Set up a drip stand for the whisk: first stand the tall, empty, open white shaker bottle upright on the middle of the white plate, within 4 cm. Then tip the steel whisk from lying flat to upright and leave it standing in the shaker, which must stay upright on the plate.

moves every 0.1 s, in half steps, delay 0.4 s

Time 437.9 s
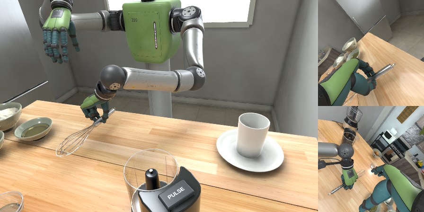C531 R424542415500600500500500400096t515488623i521606624m504606625r487607622l472604602e371528498 L439601406496600505591505459015t515466623i523436625m506436624r490459558l479460552e526579434

L575428479527464521500r500499499
L577432480529460522500
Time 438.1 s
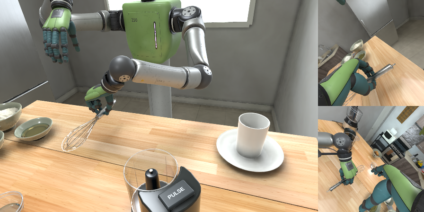C531 R424542415500600500500500400096t515488623i521606624m504606625r487607622l472604602e371528498 L446589404488598514595516472015t515466623i523436625m506436624r490459557l478459551e535577433

L577438480529460522500
L575444479527460521500
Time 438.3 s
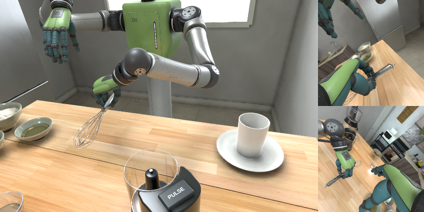C531 R424542415500600500500500400096t515488623i521606624m504606625r487607622l472604602e371528498 L453581402478595522596525486015t515466623i523436625m506436625r490458557l478459551e543578433

L575446479524460523500
L575450481524460525500
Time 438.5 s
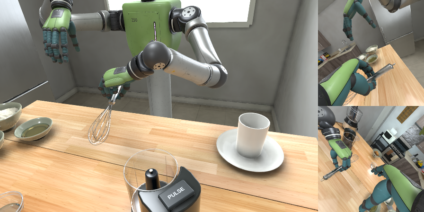C531 R424542415500600500500500400096t515488623i521606624m504606625r487607622l472604602e371528498 L461573400467590527594533504015t515466623i523436625m506436625r490458556l478459551e551579436

L576454484524460525500
L576456484522460524500e574504548
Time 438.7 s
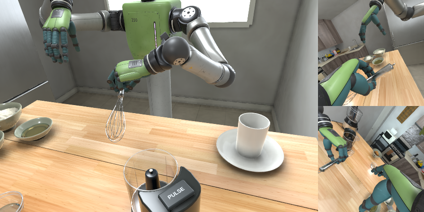C531 R424542415500600500500500400096t515488623i521606624m504606625r487607622l472604602e371528498 L469566398455584530589539522015t515466623i523436625m506436625r490458556l478459551e559580439

L574458483522460524500
L574462485522460524500
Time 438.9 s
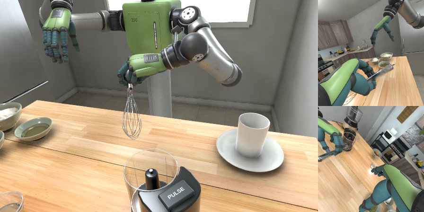C531 R424542415500600500500500400096t515488623i521606624m504606625r487607622l472604602e371528498 L476560396443577530581545538015t515466623i523436625m506436625r490458556l478459551e567582443

L576464486522460526500
L578464484522460526500
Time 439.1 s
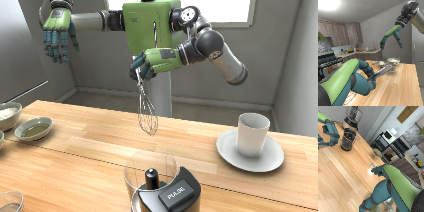C531 R424542415500600500500500400096t515488623i521606624m504606625r487607622l472604602e371528498 L482556394435571527572547550015t515466623i523436625m506436625r490458556l478459551e571582446

L578466484520460526500
L578468486519460528500
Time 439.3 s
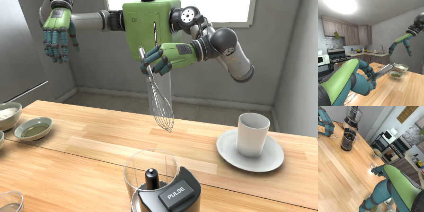C531 R424542415500600500500500400096t515488623i521606624m504606625r487607622l472604602e371528498 L492550392423560520555549568015t515466623i523436625m506436625r490458556l478459551e583583454

L580470486519460530500
L582472485519462530500
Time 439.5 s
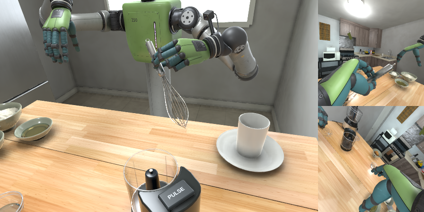C531 R424542415500600500500500400096t515488623i521606624m504606625r487607622l472604602e371528498 L500546390414550512539547579015t515466623i523436625m506436625r490458556l478459551e588583461

L584474485521462530500
L588476484521462530500
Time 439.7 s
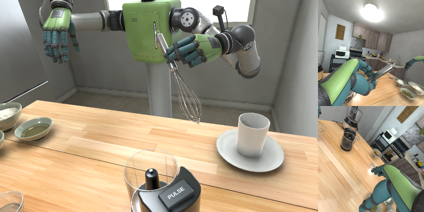C531 R424542415500600500500500400096t515488623i521606624m504606625r487607622l472604602e371528498 L508542388409540502521545587015t515466623i523436625m506436625r490458556l478459551e593584467

L593478483519462532500
L595484481519464532500
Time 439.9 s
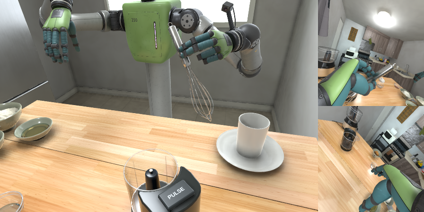C531 R424542415500600500500500400096t515488623i521606624m504606625r487607622l472604602e371528498 L517538386405530491504540592015t515466623i523436625m506436625r490458556l478459551e595586473

L597490481519466532500
L593496483515470527500
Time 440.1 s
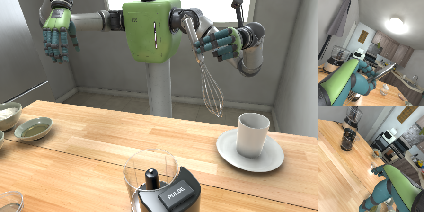C531 R424542415500600500500500400096t515488623i521606624m504606625r487607622l472604602e371528498 L527535384404520479486532594015t515466623i523436625m506436625r490458556l478459551e597588477

L584504483514476525500
L574510485510482520500
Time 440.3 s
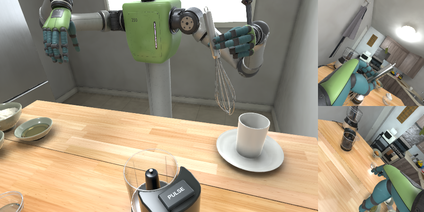C531 R424542415500600500500500400096t515488623i521606624m504606625r487607622l472604602e371528498 L537533381406511466470523592015t515466623i523436625m506436625r490458556l478459551e596590481

L561514487509484516500t502483494i499508498m499510495r500499500
L547514490506488511500
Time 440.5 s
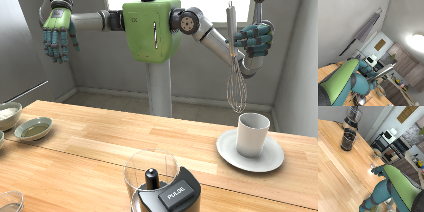C531 R424542415500600500500500400096t515488623i521606624m504606625r487607622l472604602e371528498 L548532379410503456457514589015t515466623i523436625m506436625r490458556l478459551e595593483

L534512492505492507500
L519508497
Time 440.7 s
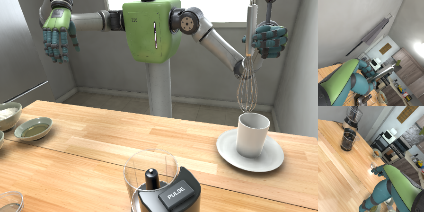C531 R424542415500600500500500400096t515488623i521606624m504606625r487607622l472604602e371528498 L556532377413498450450506586015t515466623i523436625m506436625r490458556l478459551e594595484

L506502499
hold
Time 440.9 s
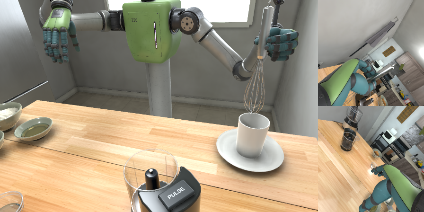C531 R424542415500600500500500400096t515488623i521606624m504606625r487607622l472604602e371528498 L562534376416495446446502584015t516466623i523436625m506437624r490457556l478459551e593596485

hold
L497520504498500502500
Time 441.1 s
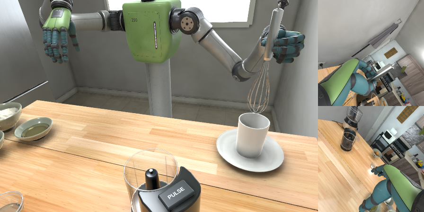C531 R424542415500600500500500400096t515488623i521606624m504606625r487607622l472604602e371528498 L564535375417495444444500583015t516466623i523436625m506437624r490457556l478459551e593597485

L497542506495500503500
L501558508491500504500
L504568513489500506500m500509496
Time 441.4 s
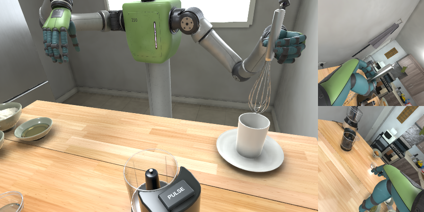C531 R424542415500600500500500400096t515488623i521606624m504606625r487607622l472604602e371528498 L564535375417495444444500583015t516466623i523436625m506437624r490457556l478459551e593597485

L507574516486500508500
L507576516486500508500
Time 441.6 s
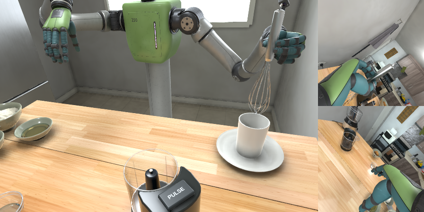C531 R424542415500600500500500400096t515488623i521606624m504606625r487607622l472604602e371528498 L564538376417494444444500583015t516466623i523436625m506437624r490457556l478459551e590600487

L505572515489500506500
L506564513489500506500
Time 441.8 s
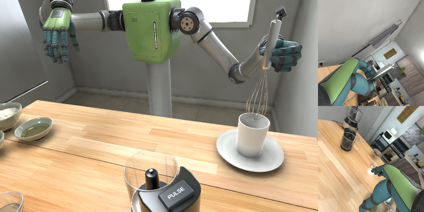C531 R424542415500600500500500400096t515488623i521606624m504606625r487607622l472604602e371528498 L564544377417490445444503583015t516466623i523436625m506437624r490457556l478459551e586605492

L504558509491500504500
L503546505493500503500
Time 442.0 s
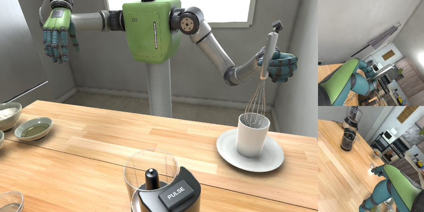C531 R424542415500600500500500400096t515488623i521606624m504606625r487607622l472604602e371528498 L565552378418485445444505583015t516466623i523436625m506437624r490457556l478459551e582609497

L501534504
L500524502
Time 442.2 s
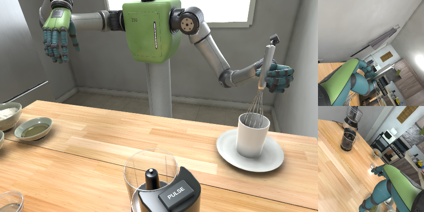C531 R424542415500600500500500400096t515488623i521606624m504606625r487607622l472604602e371528498 L566559380418481446444507582015t516466623i523436625m506437624r490457556l478459551e576614500

L500512500
hold
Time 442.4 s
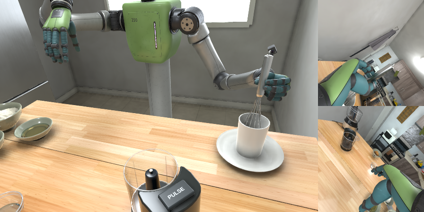C531 R424542415500600500500500400096t515488623i521606624m504606625r487607622l472604602e371528498 L566564381419478446444508582015t516466623i523436625m506437624r490457556l478459551e573615501

L500502500
hold
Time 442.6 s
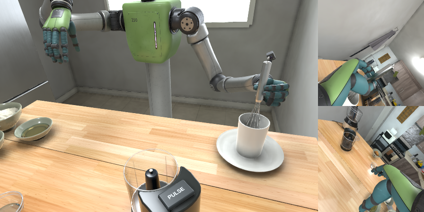C531 R424542415500600500500500400096t515488623i521606624m504606625r487607622l472604602e371528498 L567568381419477447444509582015t516466623i523436625m506437624r490457556l478459551e568618501

Lt500487496i499506498m500506497
Lt500496499i500502499m500502499
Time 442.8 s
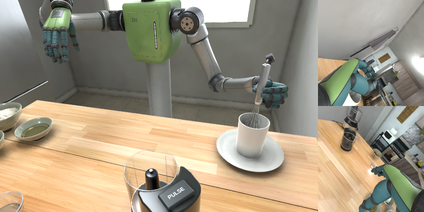C531 R424542415500600500500500400096t515488623i521606624m504606625r487607622l472604602e371528498 L567569381419477447444510582015t516466623i523436625m506437624r490457556l478459551e568618501

Lt500501500i500499500m500499500
Lt500501500i500499500m500499500
Lt500502500i500498500m500498500
Lt500502500i500498500m500498500
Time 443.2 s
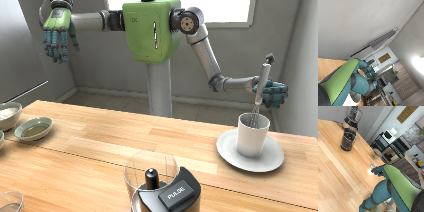C531 R424542415500600500500500400096t515488623i521606624m504606625r487607622l472604602e371528498 L567569381419477447444510582015t516466623i523436625m506437624r490457556l478459551e568618501

Li500498500
Lt500503500i500499500r500501501l500501501
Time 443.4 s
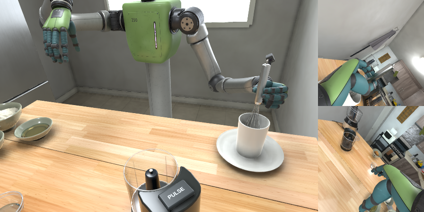C531 R424542415500600500500500400096t515488623i521606624m504606625r487607622l472604602e371528498 L567569381419477447444510582018t517468624i524435625m506436624r490457556l478459551e568618501

Lt499505500i500498500m500497500r500500503l501502503
L505500507t499511501i500492501m500492501r500502506l501502505
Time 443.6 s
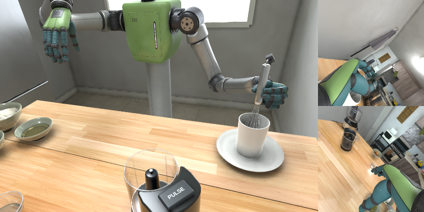C531 R424542415500600500500500400096t515488623i521606624m504606625r487607622l472604602e371528498 L567569381419477447444509582019t516469623i524434625m506435624r490457556l478459551e568618501

L509502516t499515501i500487501m500486501r500501503
L512502523t499518501i500483501m500483501r500503504
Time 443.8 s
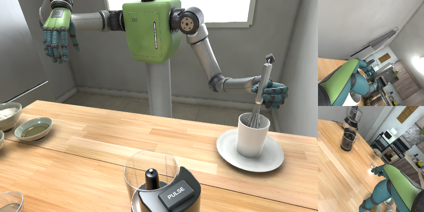C531 R424542415500600500500500400096t515488623i521606624m504606625r487607622l472604602e371528498 L567569381419477447444509582022t516470623i524433625m506433624r490457556l478459551e568618501

L514502525t500519500i500482500m500482500r500502504l500500502
L516504533t500519500i500482500m500482500
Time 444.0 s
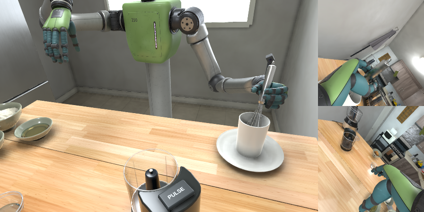C531 R424542415500600500500500400096t515488623i521606624m504606625r487607622l472604602e371528498 L567569381419477447444509582026t516473624i524432625m506432624r490457558l478460553e568618502

L522504545t500514500i500487499m500487500l500500502
L530502556r500499501l500500502
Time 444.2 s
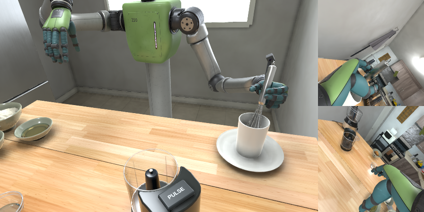C531 R424542415500600500500500400096t515488623i521606624m504606625r487607622l472604602e371528498 L568570384419477447444509582044t515482624i524423626m506423625r490459561l479461556e568618504

L535494565r500499501e505498552
L538476572l500500502e514490555
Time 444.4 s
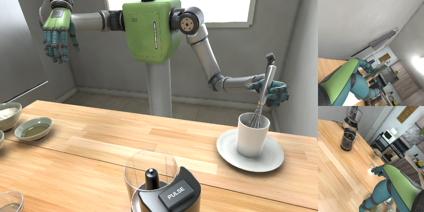C531 R424542415500600500500500400096t515488623i521606624m504606625r487607622l472604602e371528498 L569570387419477447444509582067t515494625i524411626m506412625r490461564l479461557e568618507

L536458570e522486549
L533454563e523484541
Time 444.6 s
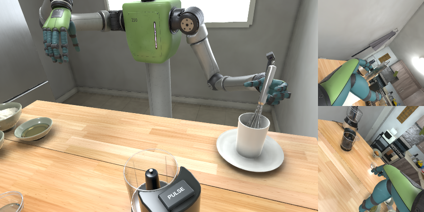C531 R424542415500600500500500400096t515488623i521606624m504606625r487607622l472604602e371528498 L571570390419477447444509582083t515502625i524404626m506404626r490461565l479461557e568618509

L527458552e518486534
L515476529e509492518
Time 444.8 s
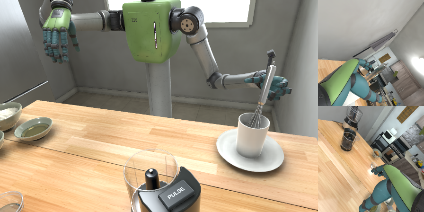C531 R424542415500600500500500400096t515488623i521606624m504606625r487607622l472604602e371528498 L576569399419477447443509582088t515505625i524401625m506402626r490460565l478461559e569617517

L506492509e503498505
hold
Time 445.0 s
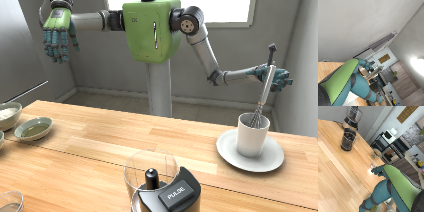C531 R424542415500600500500500400096t515488623i521606624m504606625r487607622l472604602e371528498 L580564407419477447444509582088t515505625i524401625m506402626r490460566l478461560e572616522

hold
hold
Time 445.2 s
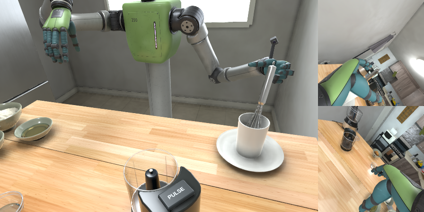C531 R424542415500600500500500400096t515488623i521606624m504606625r487607622l472604602e371528498 L583560412419477447444509582088t515505625i524401625m506402626r490460566l478461560e573615525

hold
hold
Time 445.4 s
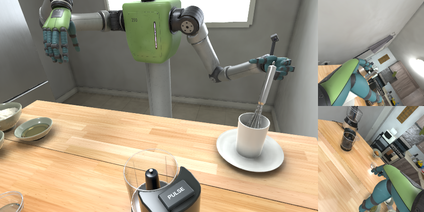C531 R424542415500600500500500400096t515488623i521606624m504606625r487607622l472604602e371528498 L583560412419477447444509582088t515505625i524401625m506402626r490460566l478461560e573614525

hold
hold
